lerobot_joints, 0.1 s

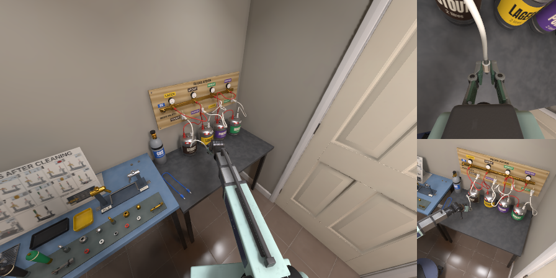R joints -7 87 86 86 6 -49 -36, 812 107 135, 59 15 -79, 55 -79 26, 15. Torso joints 603. Head -4 38. Camera 41 165 865, 78 -5 -62, -6 -100 0
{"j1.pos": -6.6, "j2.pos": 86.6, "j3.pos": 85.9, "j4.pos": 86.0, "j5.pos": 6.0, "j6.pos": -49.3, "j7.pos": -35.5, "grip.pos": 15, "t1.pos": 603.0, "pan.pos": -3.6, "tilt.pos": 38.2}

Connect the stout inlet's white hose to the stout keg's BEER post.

{"j1.pos": -7.1, "j2.pos": 88.1, "j3.pos": 96.2, "j4.pos": 96.3, "j5.pos": 17.5, "j6.pos": -42.2, "j7.pos": -38.3, "grip.pos": 0, "t1.pos": 603.0, "pan.pos": -3.8, "tilt.pos": 38.3}
